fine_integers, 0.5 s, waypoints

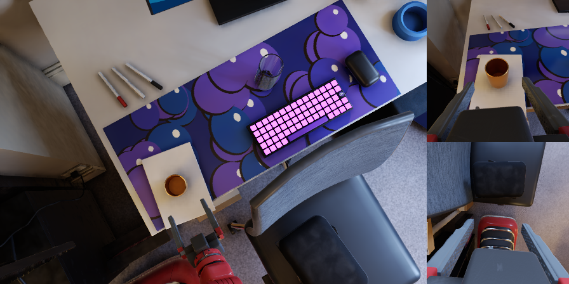R 593 43 1018, 0 0 -100, 0 -100 0, 80. L 395 386 880, 2 78 -62, 100 -2 0, 80. Camera 487 406 1887, 5 10 -99, 87 -49 -1
59264,4282,101846,31408,0,-44,8000,39526,38620,88004,-17027,-16740,-8237,7987

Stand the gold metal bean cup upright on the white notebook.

59254,4311,101859,31410,-2,-20,8000,39571,38643,88133,-16965,-16724,-8191,7987
